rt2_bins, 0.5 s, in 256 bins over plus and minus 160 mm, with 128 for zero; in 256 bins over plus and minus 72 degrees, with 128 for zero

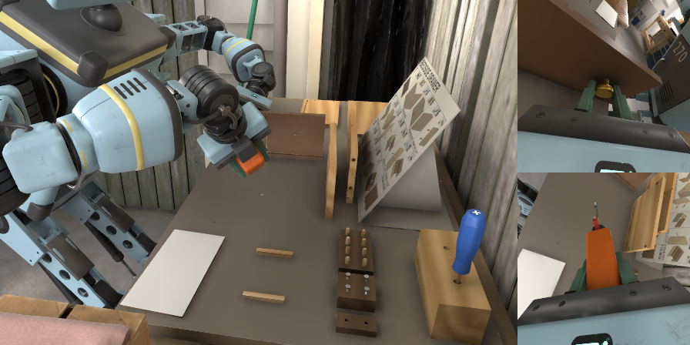R 510 -158 190, 14 60 -79, 70 51 50, 42. L 354 229 96, -10 -88 -46, -92 -10 39, 29. Base. Camera 725 -858 551, -25 85 -46, 96 28 0

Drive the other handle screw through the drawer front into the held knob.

0 77 179 87 146 165 115 181 128 128 128 128 128 128 255 128 128 128
